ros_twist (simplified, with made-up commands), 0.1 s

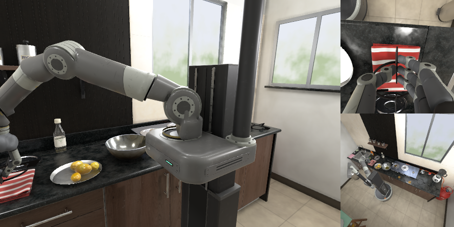R 627 -473 937, 11 -4 -99, 99 -1 11, 0, tips 0 -12 175, 30 7 177, 0 8 178, -30 9 178. Base. Camera 429 485 1346, -55 -81 -21, -83 56 1

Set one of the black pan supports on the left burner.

twist: {linear: {x: -0.108, y: -0.030, z: 0.181}, angular: {x: -0.01, y: -0.01, z: -0.13}}
gripper: {position: 0.000}
thumb: {thumb_x: 0.000, thumb_y: 0.000, thumb_z: 0.000}
index: {index_x: 0.000, index_y: 0.000, index_z: 0.000}
middle: {middle_x: 0.000, middle_y: 0.000, middle_z: 0.000}
ring: {ring_x: 0.000, ring_y: 0.000, ring_z: 0.000}
cmd_vel: {linear: {x: 0.000, y: 0.000}, angular: {z: 0.00}}
